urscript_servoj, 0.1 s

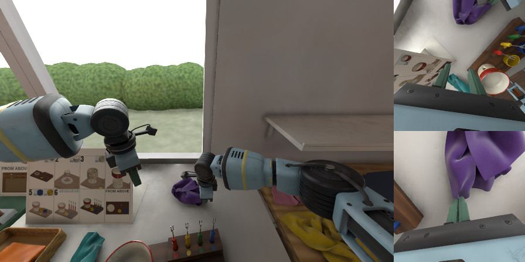R joints 107 11 -103 73 85 -74 -27, 554 -35 39, 4 -1 -100, 100 2 4, 2. L joints 131 43 -96 108 98 -90 7, 488 194 254, 9 1 -100, -84 -54 -8, 42. Torso joints 430. Base. Head 0 29. Camera 193 0 576, 88 0 -48, 0 -100 0
servoj([1.8752, 0.1893, -1.7913, 1.2815, 1.4845, -1.2918, -0.4652]) # right
rq_move(251) # right
servoj([2.2847, 0.7515, -1.6759, 1.8861, 1.7177, -1.5623, 0.1265]) # left
rq_move(158) # left
set_torso([0.430])
set_base([0.000, 0.000, 0.0000])
set_head([0.0001, 0.4995])

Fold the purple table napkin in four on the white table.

servoj([1.9418, 0.1981, -1.7770, 1.3167, 1.5181, -1.3286, -0.4422]) # right
rq_move(255) # right
set_head([0.0031, 0.5002])
